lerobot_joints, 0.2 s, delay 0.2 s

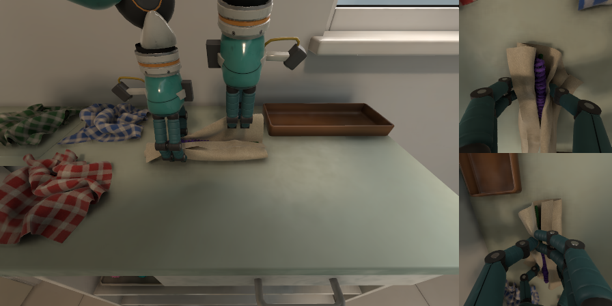R joints 87 33 -82 95 70 -77 -97, 481 -17 880, 25 0 -97, -97 1 -25, 0, tips 0 -4 141, 12 6 144, -12 6 144. L joints 86 41 -92 88 -92 68 65, 469 103 819, -1 0 -100, 100 -1 -1, 37, tips 0 27 145, 12 -27 147, -12 -28 147. Torso joints 486. Base. Head 0 42. Camera 192 0 1049, 74 0 -67, 0 -100 0
{"right_j1.pos": 87.4, "right_j2.pos": 33.3, "right_j3.pos": -81.9, "right_j4.pos": 94.9, "right_j5.pos": 69.8, "right_j6.pos": -77.1, "right_j7.pos": -96.6, "right_grip.pos": 0, "right_thumb_x.pos": 0.0, "right_thumb_y.pos": -4.5, "right_thumb_z.pos": 141.4, "right_index_x.pos": 11.5, "right_index_y.pos": 5.9, "right_index_z.pos": 144.2, "right_middle_x.pos": -11.5, "right_middle_y.pos": 6.4, "right_middle_z.pos": 144.4, "left_j1.pos": 86.2, "left_j2.pos": 40.7, "left_j3.pos": -91.9, "left_j4.pos": 88.1, "left_j5.pos": -92.1, "left_j6.pos": 68.3, "left_j7.pos": 64.6, "left_grip.pos": 30, "left_thumb_x.pos": 0.0, "left_thumb_y.pos": 26.9, "left_thumb_z.pos": 145.0, "left_index_x.pos": 11.5, "left_index_y.pos": -27.1, "left_index_z.pos": 146.5, "left_middle_x.pos": -11.5, "left_middle_y.pos": -28.3, "left_middle_z.pos": 146.6, "t1.pos": 485.7, "forward.pos": 0.0, "left.pos": 0.0, "turn_left.pos": 0.0, "pan.pos": -0.1, "tilt.pos": 42.0}

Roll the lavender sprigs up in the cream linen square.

{"right_j1.pos": 87.4, "right_j2.pos": 33.3, "right_j3.pos": -81.9, "right_j4.pos": 94.9, "right_j5.pos": 69.8, "right_j6.pos": -77.1, "right_j7.pos": -96.6, "right_grip.pos": 0, "right_thumb_x.pos": 0.0, "right_thumb_y.pos": 11.5, "right_thumb_z.pos": 132.1, "right_index_x.pos": 11.5, "right_index_y.pos": -7.1, "right_index_z.pos": 137.6, "right_middle_x.pos": -11.5, "right_middle_y.pos": -8.4, "right_middle_z.pos": 137.2, "left_j1.pos": 86.1, "left_j2.pos": 40.7, "left_j3.pos": -91.9, "left_j4.pos": 88.1, "left_j5.pos": -92.2, "left_j6.pos": 68.3, "left_j7.pos": 64.6, "left_grip.pos": 24, "left_thumb_x.pos": 0.0, "left_thumb_y.pos": 23.6, "left_thumb_z.pos": 144.0, "left_index_x.pos": 11.5, "left_index_y.pos": -24.5, "left_index_z.pos": 145.4, "left_middle_x.pos": -11.5, "left_middle_y.pos": -24.8, "left_middle_z.pos": 145.5, "t1.pos": 485.7, "forward.pos": 0.0, "left.pos": 0.0, "turn_left.pos": 0.0, "pan.pos": -0.1, "tilt.pos": 42.0}
